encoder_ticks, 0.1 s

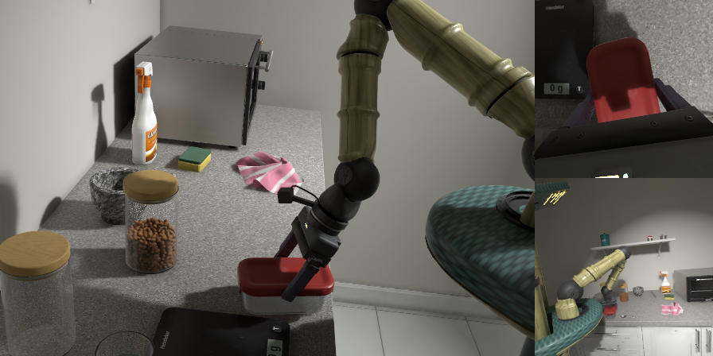R joints 0 62 35 141 18 -41 119, 368 235 60, 26 38 -89, 84 -55 1, 97. Torso joints 869. Camera -217 863 654, 65 -63 -43, -66 -75 9
2043,2753,2441,3650,2254,1580,3407,97,869

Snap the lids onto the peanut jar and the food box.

2036,2769,2432,3638,2255,1582,3404,87,868
